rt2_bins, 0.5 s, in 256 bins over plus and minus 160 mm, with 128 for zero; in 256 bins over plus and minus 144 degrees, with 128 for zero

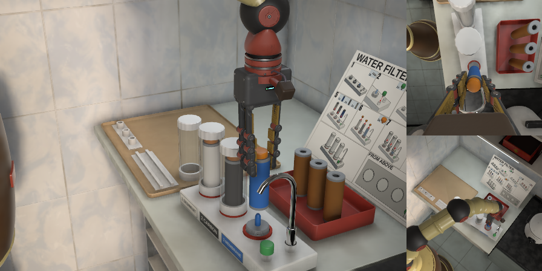R 654 -105 997, 0 0 -100, 99 16 0, 36. Base. Camera 329 -956 1471, 22 88 -42, 97 -25 -1

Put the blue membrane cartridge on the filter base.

0 127 129 111 128 128 128 254 128 128 128
